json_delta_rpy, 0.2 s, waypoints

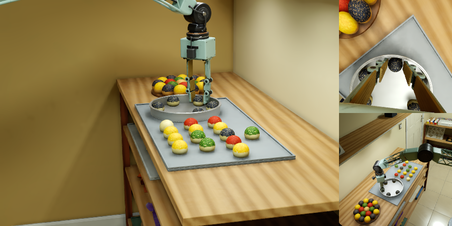R 1049 342 51, 1 1 -100, 71 -71 1, 53. Base. Camera 520 -1830 630, 18 94 -28, 98 -19 -2

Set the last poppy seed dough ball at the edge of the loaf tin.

{"arm": {"position": {"x": 0.0, "y": 0.0, "z": 10.0}, "rotation": {"roll": -0.3, "pitch": -0.1, "yaw": -0.4}}}
